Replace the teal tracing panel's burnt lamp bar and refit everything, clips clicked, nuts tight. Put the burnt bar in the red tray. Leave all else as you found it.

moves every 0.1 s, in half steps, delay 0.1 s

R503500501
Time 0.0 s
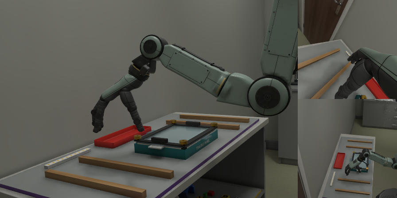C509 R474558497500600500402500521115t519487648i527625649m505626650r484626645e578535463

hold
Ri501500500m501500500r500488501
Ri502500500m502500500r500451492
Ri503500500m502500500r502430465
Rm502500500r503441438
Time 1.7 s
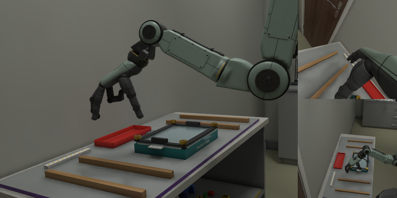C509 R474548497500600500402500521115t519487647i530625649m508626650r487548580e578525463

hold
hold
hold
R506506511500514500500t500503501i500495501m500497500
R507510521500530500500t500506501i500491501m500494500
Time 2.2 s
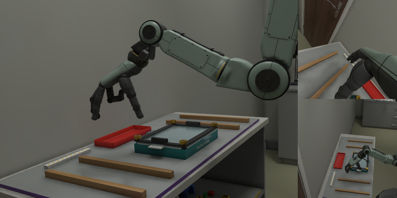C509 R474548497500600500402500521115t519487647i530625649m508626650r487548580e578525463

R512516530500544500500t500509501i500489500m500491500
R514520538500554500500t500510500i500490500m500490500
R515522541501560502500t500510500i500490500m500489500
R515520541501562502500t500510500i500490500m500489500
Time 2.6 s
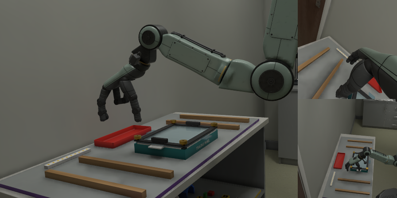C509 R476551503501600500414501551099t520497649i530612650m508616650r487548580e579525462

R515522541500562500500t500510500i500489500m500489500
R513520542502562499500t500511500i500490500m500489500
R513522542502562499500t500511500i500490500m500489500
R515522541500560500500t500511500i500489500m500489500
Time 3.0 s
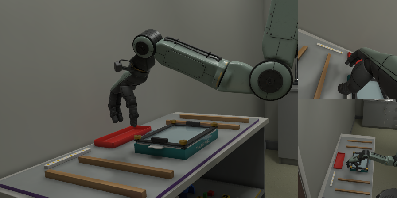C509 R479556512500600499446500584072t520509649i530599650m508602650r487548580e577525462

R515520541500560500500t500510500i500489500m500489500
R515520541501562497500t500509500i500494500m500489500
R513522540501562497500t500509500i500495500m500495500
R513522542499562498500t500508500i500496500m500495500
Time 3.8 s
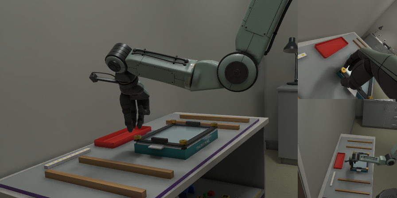C509 R484565529499600500537500593036t520528649i530582650m508583650r487548580e559519470

R511518528499546498500t500501500r500500501
R507516517500532500500r500500501
R504508507500516500500
hold
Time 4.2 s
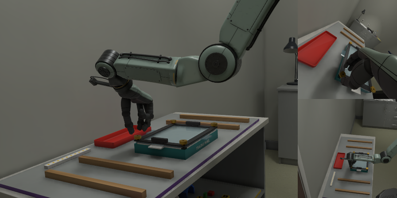C509 R486569535500600500567500574033t520530649i531582650m508582650r487548580e549513476

R503500501500500500500
hold
R503504501i500499500
R501516502t500501500m500499500
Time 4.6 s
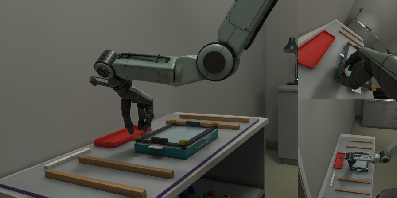C509 R486569535500600500569500573033t520530649i531582650m508582650r487548580e548512476

R500526500
R500530500
R503528501
R503516501
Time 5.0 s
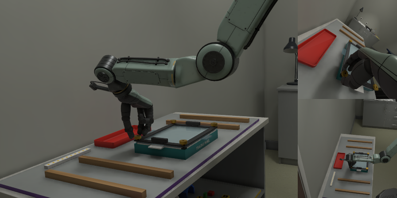C509 R486573535500600500568500573031t520531649i531581650m508582650r487548580e548512476

hold
R503504501
Ri499500500
Rt500501500i499498500m500498500
Rt500505500i500495500m500495500
Rt500508500i500491500m500492500
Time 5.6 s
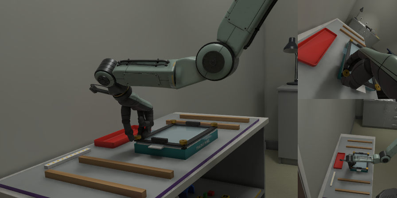C509 R486575536500600500568500573031t520531649i531581650m508581650r487548580e548512476

Rt500510500i500494500m500495500
Rt500504500i500494500m500495500
Rt500502499i500498499m500498499
Rt500508497i499496498m500494497r500500497
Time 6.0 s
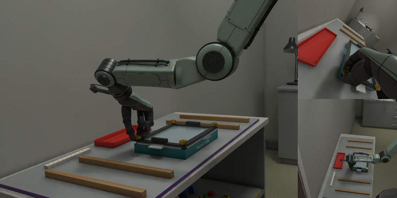C509 R486575535500600500568500573019t520537649i531574650m508576650r487548580e548512476

Rt501515495i499494498m500492496r500500496
Rt501517495i499493498m500491497
Rr500500496
Rm499491497
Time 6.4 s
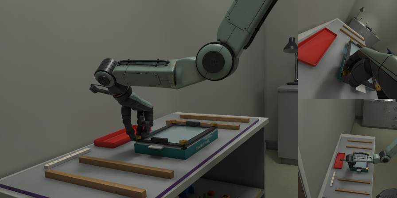C509 R486575535500600500568500573016t520538648i531572649m508575650r487548577e548512476

R503504501r500500497
Rr500501497
hold
R503502501500494500500r500501497
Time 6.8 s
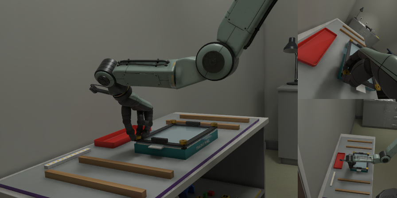C509 R486575535500600500568500573016t520538648i531572649m508574650r487549573e548512476

R502500499500488500500
R502500499498480501500r500501497
R502498499498468501500
R502498499500448500500
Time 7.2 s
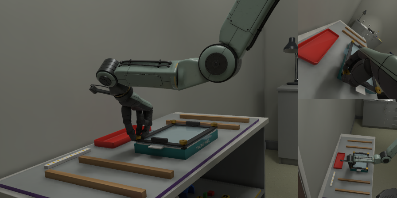C509 R486575535500600500562500579016t521539648i531573650m508574650r487550569e550514475

R502500499501430502500m500491496r500502499
R504498499501422502500
R504498499501422502500
R503500501501426502500
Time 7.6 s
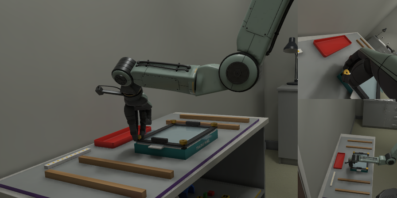C509 R486575535501600500518500598016t521539648i531573650m508575650r486552567e564520470

R503500501501430502500
R504498499501434502500
R503498501499438503500
R503500501499440503500
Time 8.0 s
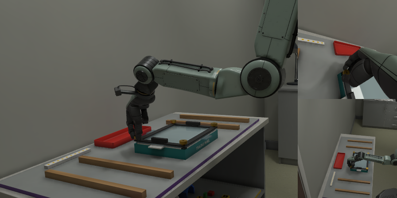C509 R486575535501600500465500594016t521539648i531573650m508575650r486552567e576524467

R503498501501442502500t499515495
R503498501501444502500
R503500501499446503500
R503500501499446503500
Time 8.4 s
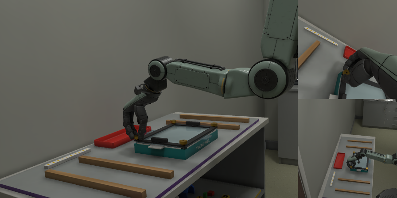C509 R486575535501600500428500569016t521539648i531573650m508575650r486552567e580525467

R503498501501444502500
R503498501500444500500
R503500501500442500500
R503500501498440501500
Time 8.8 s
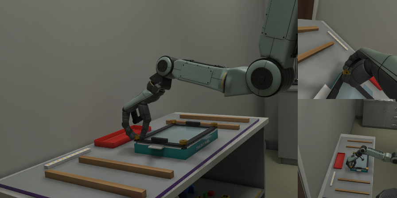C509 R486575535500600500406500534016t520539648i531573650m508575650r486552567e579524471

R503500501498438501500
R501500502500432500500
R501500502499426498500
R501500502499424498500
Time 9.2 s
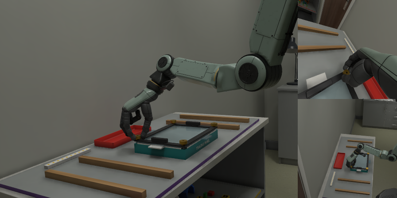C509 R487575535499600500401499486016t520539648i531573650m508575650r486552567e574521480

R501500502499422498500
R500500500499420498500
R500500500499420498500
R500500500499422498500
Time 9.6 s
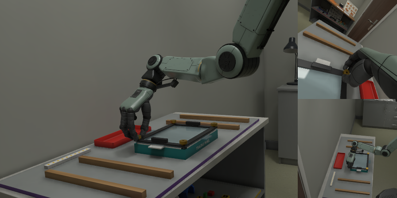C509 R487575536499600500426499433016t520539648i531573650m508575650r486552567e562513494

R497500499499424498500
R497500499501430496500
R499500498501434496500
R499498498501450497500
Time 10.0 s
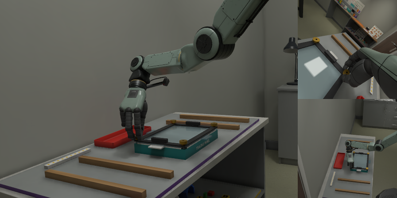C509 R487575536499600500474499404016t520539648i531573650m508575650r486552567e548499506

R499498498501478497500
hold
hold
hold
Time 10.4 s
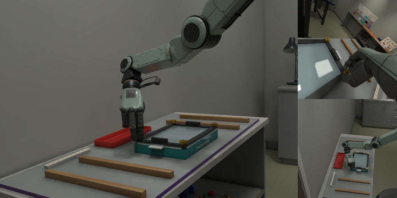C509 R487575536500600500496500400016t520539648i531572650m508575650r486552567e541492509

R500502500500500500500
hold
hold
hold
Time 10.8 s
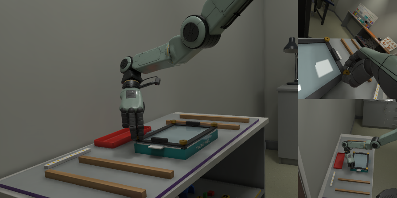C509 R487575536500600500496500400016t520539648i531572649m508575650r486552567e541491509

R500502500
hold
hold
hold
R500500500t499511497i499496499m500493497
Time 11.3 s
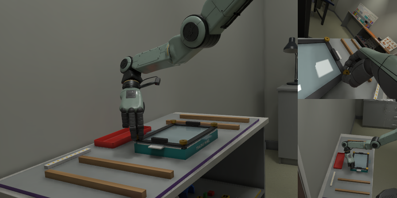C509 R487575536500600500496500400016t520539648i531572649m508575650r486552567e541491510

R500498500500502500500t500503499i500499499m500498499
R500498500500504500500t500499500i500501500m500501500
R500500500500508500500
R500498500500520500500t500499500i500501500
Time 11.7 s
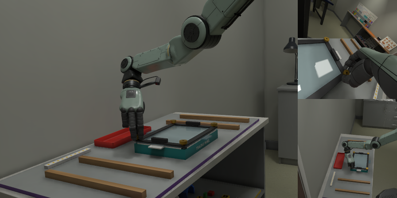C509 R487574536500600500494500400018t520537648i531573649m508576650r486552567e542492509

R499496498500532500500t500499500i500501500m500500499
R500494500500546500500t500497500i500503500m500503500
R502494499500558500500t500495500i500506500m500506500r500498504
R502492499500566500500i500506500m500504500r500499506
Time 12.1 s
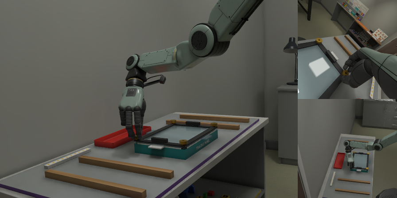C509 R486573536500600500471500404021t520536648i531575650m508577650r486552567e548499506

R502490499500570500500r500499506
R501492497501574502500r500499506
R499498496501576502500r500498505
R499502496500576500500r500498505
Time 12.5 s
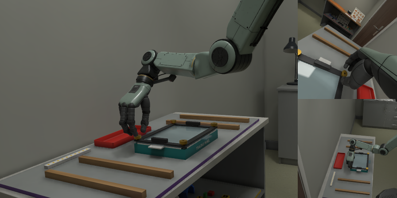C509 R487570536500600500426500432030t520532648i531581650m508581650r487550574e562512495

R496504495500576500500
R494506494500574500500
R491506492502572499500
R491506492502568499500
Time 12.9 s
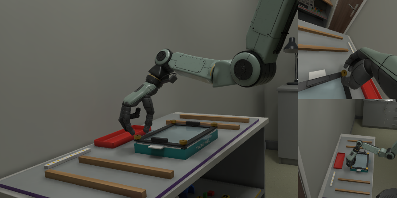C509 R488570536500600498401500483030t520531648i531581650m508581650r487548579e572520482

R494504494502564499500
R495504497502562499500
R497504499502560499500
R498506501502558499500
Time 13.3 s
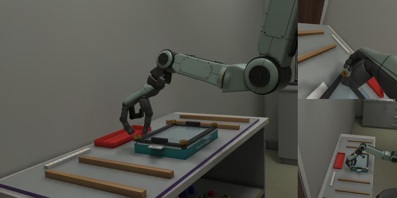C509 R487570535500600499406500533031t520531648i531581650m508581650r487548579e578524471

R498504501502556499500
R500504500502556499500
R499502503502556499500
R499504503502556499500
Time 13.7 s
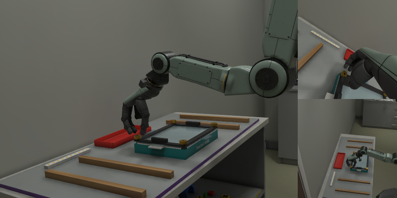C509 R486570535499600499429500570031t520531648i531581650m508581650r487548579e580525467

R499504503501558497500
R501502502499562498500
R501502504500564500500
R503502503499566498500
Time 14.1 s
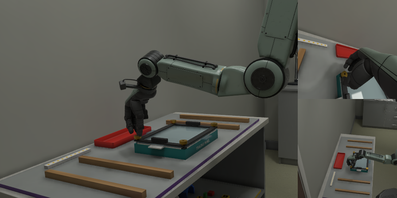C509 R486570535499600499467500594031t520531648i531581650m508581650r487548579e576524467

R503502503499570498500
R504500505499574498500
R504502507499576498500
R504502505499576498500
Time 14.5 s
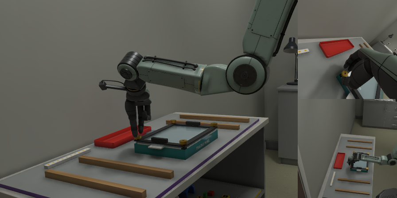C509 R486571535499600500520500598031t520531648i531581650m508581650r487548579e564521470

R503508503497576499500
R501512504497576499500
R501514502497574497500
R501514502497570497500
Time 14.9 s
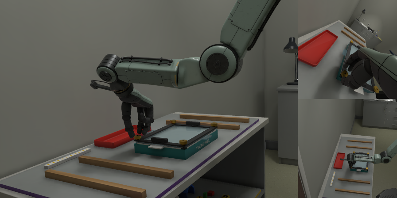C509 R486572535498600500571501571031t520531648i531581650m508581650r487548579e548512476

R503512503499554498500
R505504503499526498500
R504500501
R504500499498500501500
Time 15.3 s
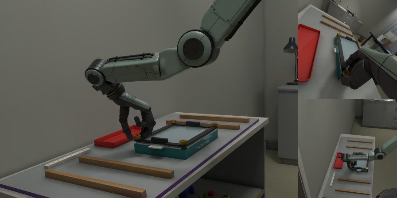C509 R486574536500600501592500539031t520531648i531581650m508581650r487548579e537503484

hold
hold
hold
hold
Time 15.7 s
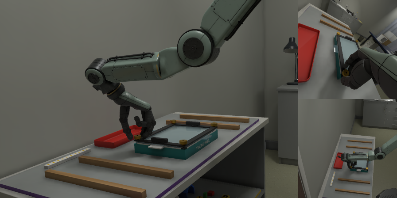C509 R486574535500600500592500539031t520531648i531581650m508581650r487548579e537503484

R503502503
hold
R503502503
hold
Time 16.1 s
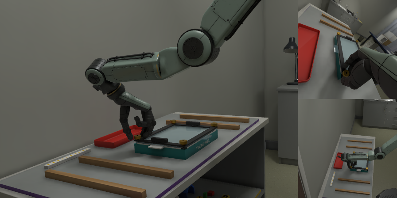C509 R486574536500600500592500539031t520531648i531581650m508581650r487548579e537503484

hold
R503500501500498500500m500499500
R503500501500496500500t500504500i500496500m500496500
R503502501500496500500
R503502501500494500500i500496500m500495500
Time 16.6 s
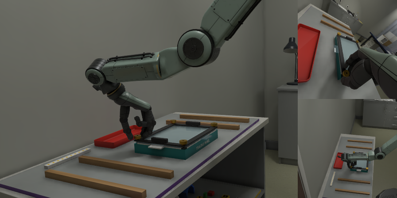C509 R486574536500600500592500540029t520532648i531580650m508580650r487548579e537503484

R503502501500490500500t500503500i500496500m500495500
R504502501500480500500t500503500i500496500m500495500
R502502499501456502500t500499500i500499500m501500500
R502502499499434503500t500505499i499499500m500499499r500500499
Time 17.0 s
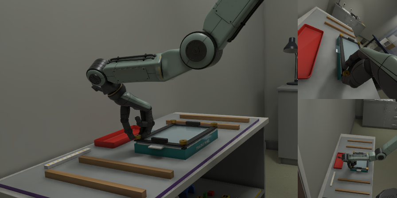C509 R486575536500600500587500549020t520535649i531575650m508574650r487548579e539505482

R502502499500424500500t501511497i499497499m500495498r500500497
R503502501500422500500t501517495i499494498m499492497r500500496
R504502501501422502500
R504502501501422502500i499493498m500491497r500500497
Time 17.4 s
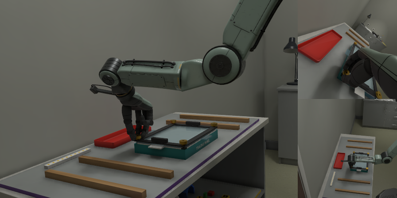C509 R486575535501600499550501587017t521538648i530573649m508574650r487548577e554516474

R504500501501424502500t499515496r500500497
R505500503501426502500r500500497
R505502503501430504500r500501497
R504502501501434504500
